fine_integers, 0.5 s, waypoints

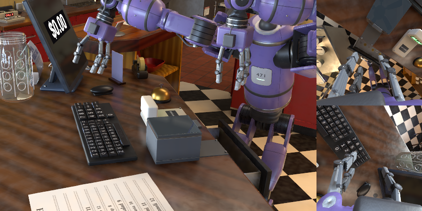R 597 -516 310, 35 -21 -91, 3 -97 23, 85. L 563 20 357, 0 0 -100, 0 -100 0, 58. Camera 1717 386 759, -81 -43 -39, -49 87 5
59702,-51646,30958,28672,1044,5166,8485,56291,2017,35709,-31407,10,33,5784

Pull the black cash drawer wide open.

59710,-51684,30970,28678,1038,5162,8482,48612,5067,19858,-30879,-8846,2396,5783
